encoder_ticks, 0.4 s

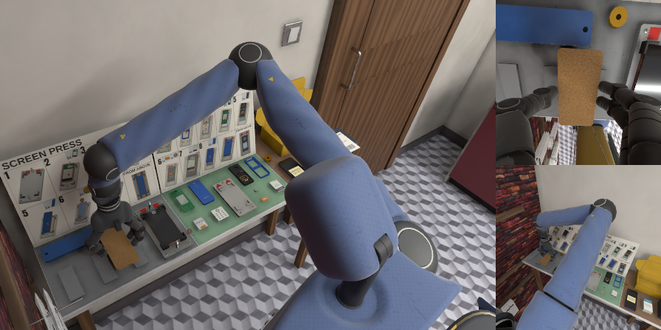R joints 110 7 -111 104 -67 15 -80, 673 131 55, 0 0 -100, -7 -100 0, 67, tips 0 -46 175, 15 44 177, -15 44 176. Torso joints 596. Base. Camera -37 348 1057, 51 -52 -69, -64 -76 9
3302,2129,780,3227,1285,2215,1136,67,0,-46,175,15,44,177,-15,44,176,596,0,0,2048

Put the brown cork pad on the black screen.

3321,2243,749,3304,1288,2202,1089,52,0,-41,174,15,40,176,-15,41,176,597,0,0,2048
